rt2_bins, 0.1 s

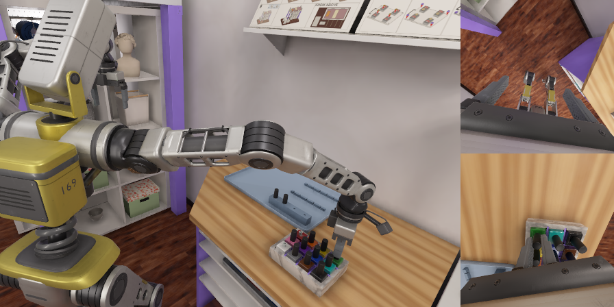R 110 -742 77, 1 0 -100, -94 33 -1, 16. L 390 101 334, 0 0 -100, 0 -100 0, 110. Base. Camera -502 -529 628, 89 16 -43, 20 -98 5

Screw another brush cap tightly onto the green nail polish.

0 128 128 128 128 128 116 231 128 128 128 128 128 128 0 128 128 128
